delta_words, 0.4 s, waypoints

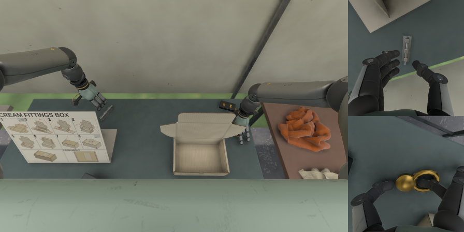R 347 811 389, 1 100 -2, 38 -2 -93, 47, tips 0 -33 128, 23 102 129, 0 31 130, -23 103 129. L -418 701 476, 2 100 -2, -88 3 47, 28, tips 0 24 145, 23 -22 147, 0 -22 147, -23 -22 146. Base. Head 0 60. Camera 1612, 0 87 50, 100 0 0

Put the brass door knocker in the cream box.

R down 2 near 1 tipaway 0 close 12t500507501i500500500m500494500r500500500 L right 0 open 1t500500500i500501499m500501499r500500500 B500500500
